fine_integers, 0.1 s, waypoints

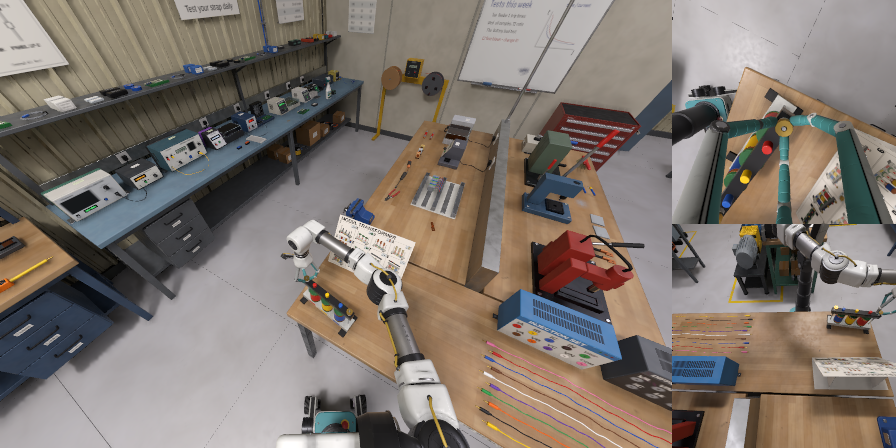R 606 129 174, 0 0 -100, 81 -58 0, 22, tips 0 -18 199, 16 7 199, -14 9 199. Base. Camera 59 -4 1136, 68 -1 -73, -2 -100 0
60637,12853,17388,-27929,-14377,78,2191,0,-1756,19918,1572,747,19910,-1450,907,19876,0,0,0

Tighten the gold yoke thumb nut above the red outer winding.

60661,12854,17460,-31137,-4233,-41,687,0,-700,19607,282,347,19511,-539,107,19474,1,-4,1
